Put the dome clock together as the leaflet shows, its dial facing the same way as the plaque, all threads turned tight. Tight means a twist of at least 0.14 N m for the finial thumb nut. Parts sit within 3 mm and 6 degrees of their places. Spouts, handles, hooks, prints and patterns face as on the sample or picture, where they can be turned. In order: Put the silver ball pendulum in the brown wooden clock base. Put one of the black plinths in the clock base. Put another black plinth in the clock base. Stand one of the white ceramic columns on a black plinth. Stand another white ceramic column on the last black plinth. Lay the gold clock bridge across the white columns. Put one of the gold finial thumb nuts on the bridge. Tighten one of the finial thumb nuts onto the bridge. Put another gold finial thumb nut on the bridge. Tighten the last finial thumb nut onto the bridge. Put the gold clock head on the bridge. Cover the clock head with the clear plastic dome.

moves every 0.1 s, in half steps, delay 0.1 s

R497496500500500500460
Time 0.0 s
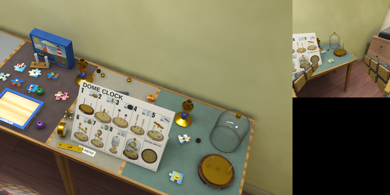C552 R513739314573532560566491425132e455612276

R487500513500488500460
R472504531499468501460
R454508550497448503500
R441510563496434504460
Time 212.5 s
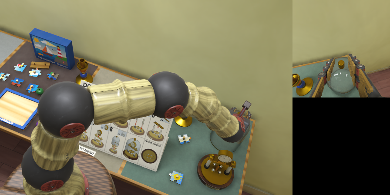C552 R621753432543559568584500446042e522635358

R499500499
hold
R496496499500500500470
hold
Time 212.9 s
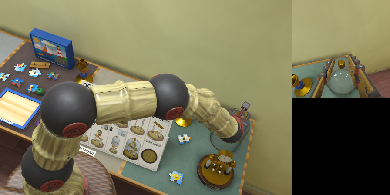C552 R621754432543559568584500446042e523637358

hold
R499496499
hold
hold
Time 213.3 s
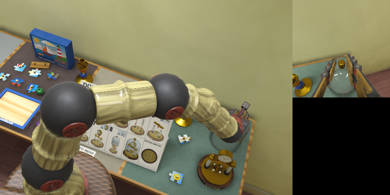C552 R621754432543559568584500446028e523637358

hold
hold
hold
hold
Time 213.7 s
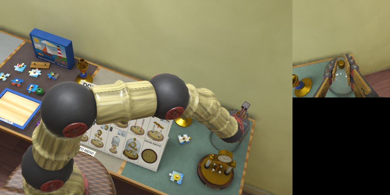C552 R621754432543559568584500446021e523637358

hold
hold
R496472496
R494448492
R493418482
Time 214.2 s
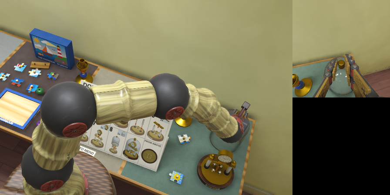C552 R620754432543559568584500446021e522636358

R486404469
R486394463501502499500
R484394462
R486396463
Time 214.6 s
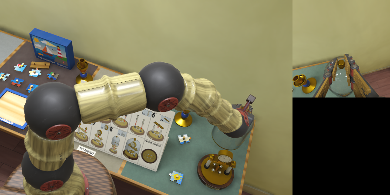C552 R619736427544559568584500445021e516622354

R486396463500502500500
R486396463
R486396460
R479406451500500497500
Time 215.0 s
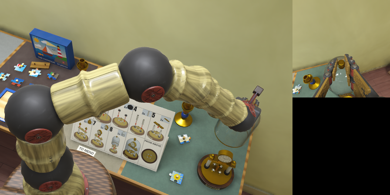C552 R616716419545560567583501444021e507607348

R473418439
R464450422501502499500
R460478412
R459500411
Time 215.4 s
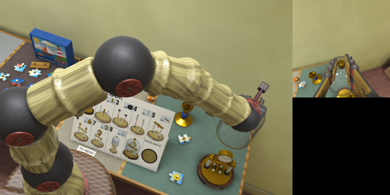C552 R611700407546559566582500443021e496596341

R464504422
R474514446499502499500
R487518470
R493514487500500500500
